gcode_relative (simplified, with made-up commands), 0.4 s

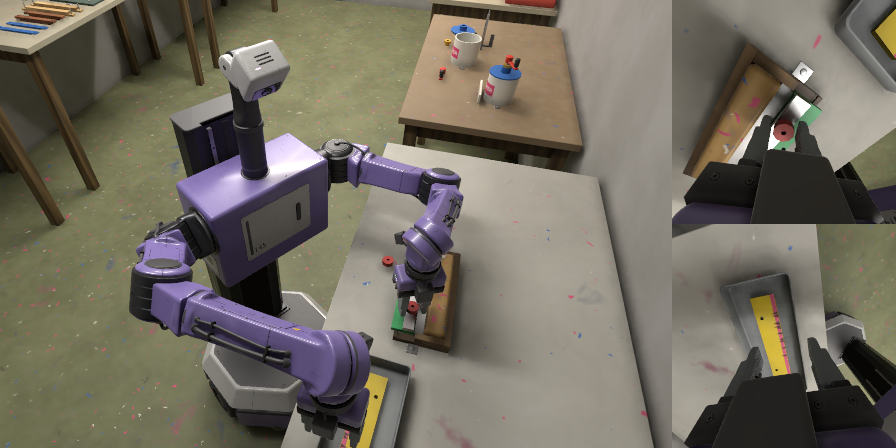R 610 -240 135, 0 0 -100, -87 -50 0, 64. L 506 80 54, 0 0 -100, -53 -85 0, 36. Base. Camera 822 -431 871, -53 48 -70, 66 75 1

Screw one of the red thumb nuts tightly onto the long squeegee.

T2 G91 G1 X0.3 Y0.0 Z0.0
